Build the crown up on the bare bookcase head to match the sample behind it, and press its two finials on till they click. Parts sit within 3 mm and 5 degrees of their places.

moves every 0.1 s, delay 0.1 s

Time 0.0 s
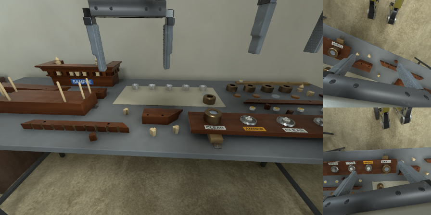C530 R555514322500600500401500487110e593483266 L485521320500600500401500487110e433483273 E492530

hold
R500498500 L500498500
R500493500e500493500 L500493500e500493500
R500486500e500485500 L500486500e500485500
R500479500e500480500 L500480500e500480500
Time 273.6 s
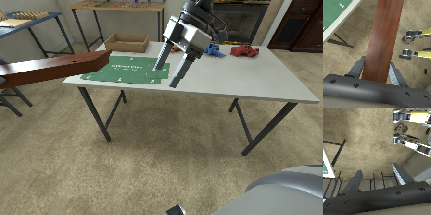C546 R499556331457588481540500408080e589506311 L394555331532594513537500407060e386526256 E476546

hold
hold
hold
hold
L501504496500499499500
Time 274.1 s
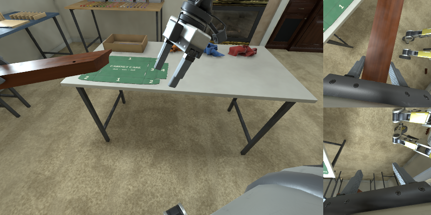C546 R499557331457588481541500409080e588506312 L394556331532594513537500407060e386526255 E476546

L501511492500497499500
L502521487500494499500
L503530481501491499500
L504537476501489499500
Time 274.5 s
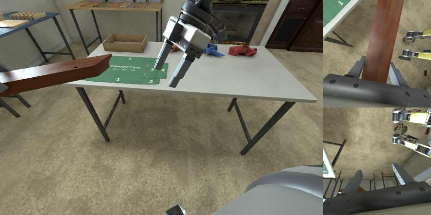C546 R499557331457588481541500409080e588506311 L395563326531594515544500410060e380532246 E476546

L505541473500488499500
L505543472500488499500
L505543472500489499500
L505543472500489499500
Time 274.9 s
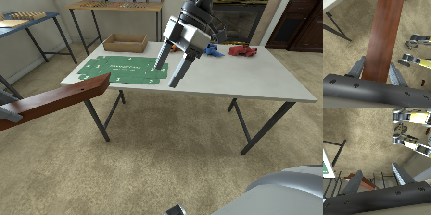C546 R499557331457588481541500409080e588506312 L397582315527594521560501420060e374540230 E476546

L505543473500488499500
L505543473500488499500
L504543473500487499500
L504543474500486499500
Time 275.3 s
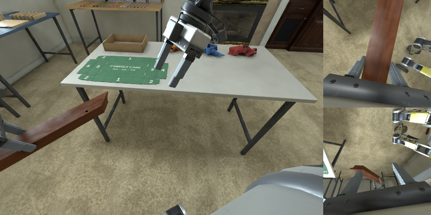C546 R499557331457588481541500409080e588506312 L399602303523594525574500433060e372546217 E476546

L503543475500485499500
L502542476500484499500
L502542477500483500500e501504486
L502542477500482500500
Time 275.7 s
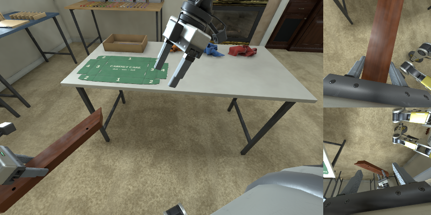C546 R499557331457588481541500409080e588506312 L400622292516594530589499453060e372549208 E476546

L501542478501481499500
L502542477501482499500
L502542477500482500500
L502542477500482500500
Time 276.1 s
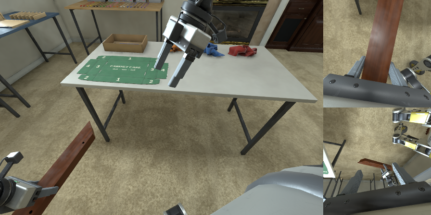C546 R499556331457588481541500409080e588506312 L401641282507594534598500481060e374554205 E476546

L501542477500481499500
L499541476500481499500
L498539475500482500500
L495536472501482500500
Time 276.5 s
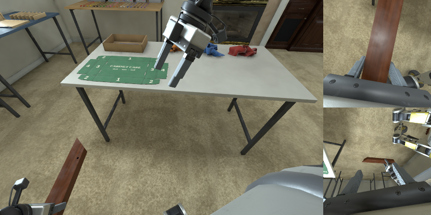C546 R499556331457588481541500409080e588506312 L401660271498594534600499510060e377564203 E476546

L493532472501482500500
L493523477500486500500e513518481
L494514484500491500500e518521472
L494511485501492500500e523522468
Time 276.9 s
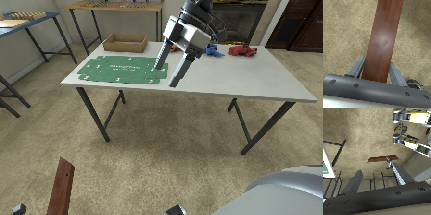C546 R499556331457588481541500409080e588506312 L398673261490594532594499533060e383572194 E476546

L493511486501492501500e527523469
L492512486501491501500e533524469
L491514483501490500500e543528468
L491516480501489501500e552530469
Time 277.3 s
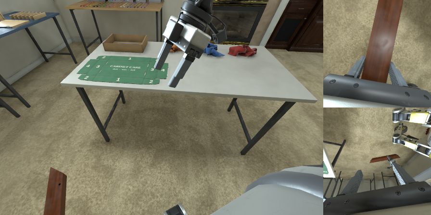C546 R499557331457588481541500409080e588506312 L396679254486594530589499545060e398583180 E476546

L489518478501487501500e561531476
L487521475501485501500e574534486
L486525469500483501500e580533499
L487525465500481501500e574528512
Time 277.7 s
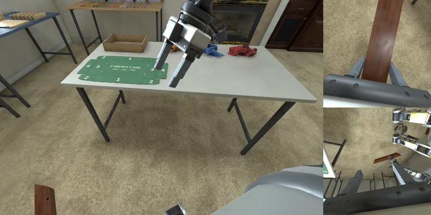C546 R499557331457588481541500409080e588506312 L391689243480594527578499562060e428597174 E476546

L487523465501481501500e556520519
L488519466501481501500e536512518
L488515467501481501500
L487512467501481501500
